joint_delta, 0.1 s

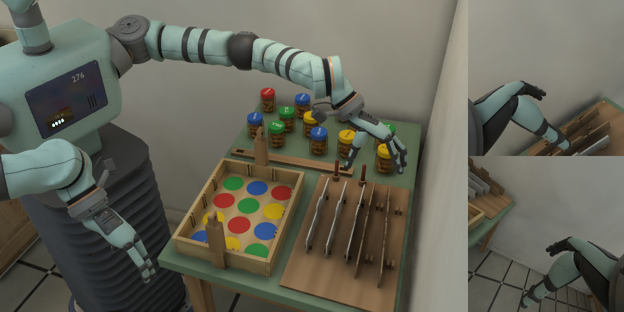R joints 96 69 -85 119 -141 81 -123, 508 -170 1038, -1 0 -100, 100 0 -1, 81, tips 13 -10 103, 18 89 104, 3 90 105. L joints 81 45 -52 53 75 -71 71, 737 271 1057, 17 -20 -97, -93 -36 -9, 81, tips 13 10 103, 18 -89 104, 3 -89 105. Torso joints 266. Base. Camera 993 -371 1624, -56 55 -62, 75 65 -9

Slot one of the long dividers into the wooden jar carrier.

L493498499500493508500500t500497500i500503501m500503500 B500500500
